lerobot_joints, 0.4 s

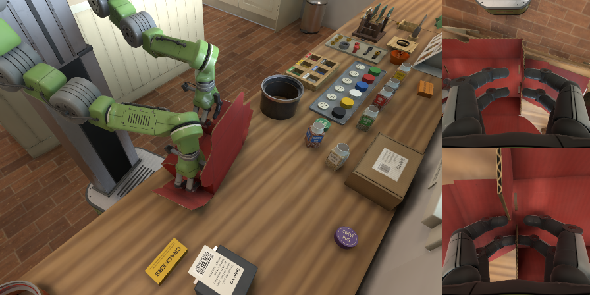R joints -11 0 50 43 37 -114 -40, 533 -111 25, 0 -1 -100, 2 100 -1, 23, tips 18 -19 131, 18 19 131, -18 7 130, -18 -7 130. L joints -14 -24 82 42 43 -123 -34, 471 100 96, 1 0 -100, 2 100 0, 22, tips 18 19 131, 18 -19 131, -18 -19 131, -18 18 130. Torso joints 728. Base. Camera 813 -456 727, -29 57 -77, 89 46 0
{"right_j1.pos": -11.1, "right_j2.pos": 0.0, "right_j3.pos": 50.1, "right_j4.pos": 43.1, "right_j5.pos": 37.1, "right_j6.pos": -113.9, "right_j7.pos": -40.3, "right_grip.pos": 18, "right_thumb_x.pos": 18.3, "right_thumb_y.pos": -19.4, "right_thumb_z.pos": 130.8, "right_index_x.pos": 18.4, "right_index_y.pos": 19.1, "right_index_z.pos": 130.6, "right_middle_x.pos": -18.4, "right_middle_y.pos": 7.5, "right_middle_z.pos": 129.8, "right_ring_x.pos": -18.4, "right_ring_y.pos": -7.1, "right_ring_z.pos": 129.5, "left_j1.pos": -14.1, "left_j2.pos": -24.1, "left_j3.pos": 81.8, "left_j4.pos": 42.2, "left_j5.pos": 42.9, "left_j6.pos": -123.3, "left_j7.pos": -34.4, "left_grip.pos": 17, "left_thumb_x.pos": 18.5, "left_thumb_y.pos": 19.0, "left_thumb_z.pos": 130.7, "left_index_x.pos": 18.4, "left_index_y.pos": -18.6, "left_index_z.pos": 130.7, "left_middle_x.pos": -18.4, "left_middle_y.pos": -18.9, "left_middle_z.pos": 130.5, "left_ring_x.pos": -18.4, "left_ring_y.pos": 18.2, "left_ring_z.pos": 130.2, "t1.pos": 727.6, "forward.pos": 0.0, "left.pos": 0.0, "turn_left.pos": 0.0}

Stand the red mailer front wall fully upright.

{"right_j1.pos": -11.1, "right_j2.pos": 0.4, "right_j3.pos": 49.5, "right_j4.pos": 42.7, "right_j5.pos": 36.9, "right_j6.pos": -113.5, "right_j7.pos": -40.6, "right_grip.pos": 18, "right_thumb_x.pos": 18.3, "right_thumb_y.pos": -19.7, "right_thumb_z.pos": 130.8, "right_index_x.pos": 18.4, "right_index_y.pos": 19.8, "right_index_z.pos": 130.8, "right_middle_x.pos": -18.4, "right_middle_y.pos": -2.7, "right_middle_z.pos": 124.6, "right_ring_x.pos": -18.4, "right_ring_y.pos": 3.6, "right_ring_z.pos": 124.1, "left_j1.pos": -12.1, "left_j2.pos": -25.5, "left_j3.pos": 75.9, "left_j4.pos": 44.4, "left_j5.pos": 38.8, "left_j6.pos": -116.5, "left_j7.pos": -40.3, "left_grip.pos": 17, "left_thumb_x.pos": 18.5, "left_thumb_y.pos": 19.0, "left_thumb_z.pos": 130.7, "left_index_x.pos": 18.4, "left_index_y.pos": -18.4, "left_index_z.pos": 130.6, "left_middle_x.pos": -18.4, "left_middle_y.pos": -18.7, "left_middle_z.pos": 130.5, "left_ring_x.pos": -18.4, "left_ring_y.pos": 18.5, "left_ring_z.pos": 130.3, "t1.pos": 727.6, "forward.pos": 0.0, "left.pos": 0.0, "turn_left.pos": 0.0}
